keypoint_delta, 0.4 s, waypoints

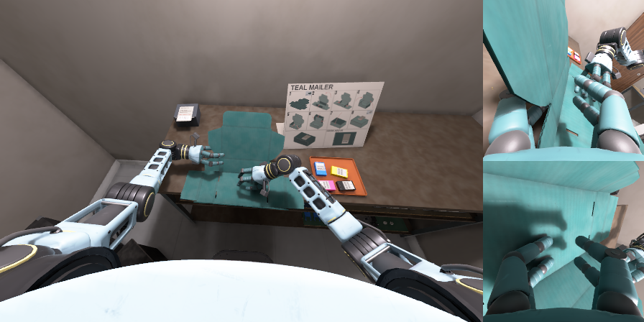R 13 623 307, -67 74 6, -74 -67 5, 32, tips 19 -23 131, 19 25 131, -19 25 131, -19 -23 131. L -90 577 409, 98 18 -3, 7 -53 -85, 34, tips 19 23 131, 19 -27 132, -19 -26 132, -19 23 131. Base. Head 4 56. Camera 1454, 0 83 56, 100 0 0

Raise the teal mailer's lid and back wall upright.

R500517499524522497475477501t500468500i500500500m500501500r500468500 L494512464483553465499512506t500508500i500496498m500494499r500507500 B500500500
